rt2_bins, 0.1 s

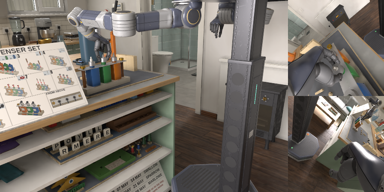R 270 -438 1094, 0 0 -100, -4 100 0, 18, tips 15 24 124, 15 70 126, 7 43 74, -10 40 66, -21 39 59. L 450 405 1043, 0 -1 -100, 1 100 -1, 26, tips 15 -24 124, 23 -65 125, 6 -65 125, -10 -43 56, -22 -42 51. Base. Camera -574 1143 1247, 67 -67 -32, -71 -70 -3

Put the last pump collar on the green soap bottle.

0 128 128 128 128 128 128 207 128 128 128 128 128 128 128 128 128 128 128 128 128 128 128 128 128 128 128 128 92 226 128 128 128 128 128 128 128 128 128 128 128 128 128 128 128 128 128 128
